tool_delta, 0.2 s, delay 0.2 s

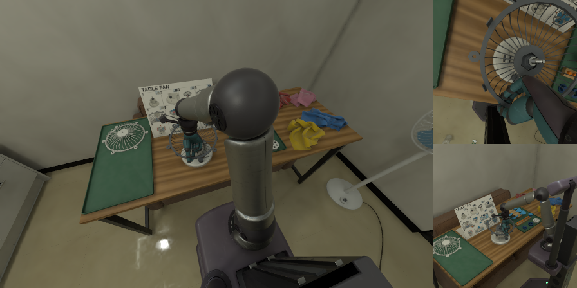R -122 560 352, -4 69 -72, 9 72 69, 1, tips 14 37 123, 23 53 126, 5 53 125, -10 43 56, -22 42 51. Base. Camera 707, 0 79 62, 100 0 0

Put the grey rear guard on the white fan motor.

R500498490508500500499t503517493i498489495m501491496r500500500l500500500 B500500500
